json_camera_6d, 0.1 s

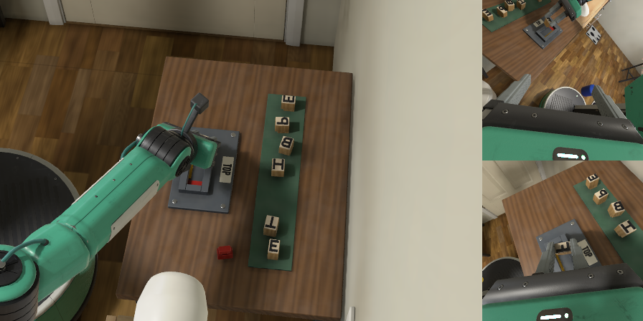R -73 -40 1522, 27 -14 95, 92 34 -21, 27. L -200 -379 1552, 0 99 11, -87 6 -49, 110. Base. Camera 1340, 1 -54 -84
{"right": {"position": [-0.073, -0.040, 1.522], "rotation": [0.297, -0.930, -0.217, 0.916, 0.342, -0.210], "gripper": 0.027}, "left": {"position": [-0.200, -0.379, 1.552], "rotation": [0.497, 0.095, -0.863, -0.868, 0.059, -0.494], "gripper": 0.110}, "base": [0.000, 0.000, 0.000]}

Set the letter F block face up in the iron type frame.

{"right": {"position": [-0.079, -0.043, 1.530], "rotation": [0.184, -0.963, -0.197, 0.970, 0.211, -0.124], "gripper": 0.000}, "left": {"position": [-0.200, -0.379, 1.552], "rotation": [0.497, 0.094, -0.863, -0.868, 0.059, -0.494], "gripper": 0.110}, "base": [0.000, 0.000, 0.000]}
